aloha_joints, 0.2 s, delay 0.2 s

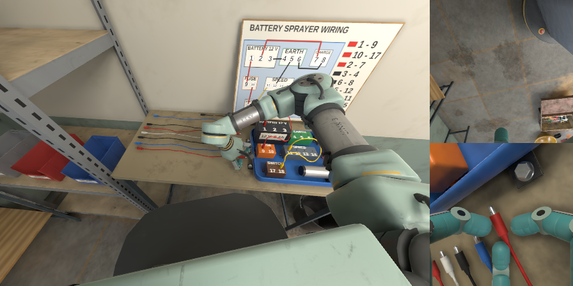R joints 91 21 -114 114 -147 124 130, 430 -187 6, 11 -52 -85, -17 83 -53, 22, tips 0 -19 132, 17 9 132, -17 9 132. L joints 168 79 -117 129 -120 165 -107, 220 384 326, 0 0 -100, 0 -100 0, 142, tips 0 82 147, 71 -41 147, -71 -41 147. Torso joints 349. Base. Head -10 50. Camera 100 -11 529, 63 -11 -77, -17 -99 0
[2.928, 1.382, -2.044, 2.251, -2.101, 2.875, -1.866, 1.00, 0.000, 0.082, 0.147, 0.071, -0.041, 0.147, -0.071, -0.041, 0.147, 1.588, 0.368, -1.993, 1.985, -2.559, 2.165, 2.268, 0.16, 0.000, -0.019, 0.132, 0.017, 0.009, 0.132, -0.017, 0.009, 0.132, 0.349, 0.000, 0.000, 0.000, -0.173, 0.874]

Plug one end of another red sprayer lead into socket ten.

[2.926, 1.381, -2.043, 2.251, -2.100, 2.873, -1.864, 1.00, 0.000, 0.082, 0.147, 0.071, -0.041, 0.147, -0.071, -0.041, 0.147, 1.585, 0.369, -1.995, 1.983, -2.561, 2.163, 2.267, 0.09, 0.000, -0.014, 0.132, 0.012, 0.007, 0.132, -0.012, 0.006, 0.132, 0.349, 0.000, 0.000, 0.000, -0.173, 0.874]
